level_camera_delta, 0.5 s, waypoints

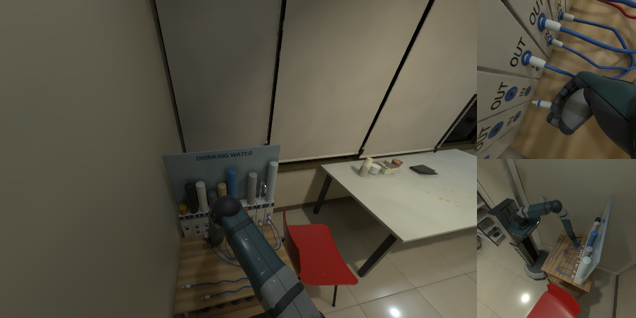R -194 942 548, -76 56 32, 63 76 15, 0, tips 18 35 106, 19 50 109, 6 45 63. Camera 1775, 0 54 84, 100 0 0

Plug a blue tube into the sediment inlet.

R500500502500502501500t501507497i502492494m500500500
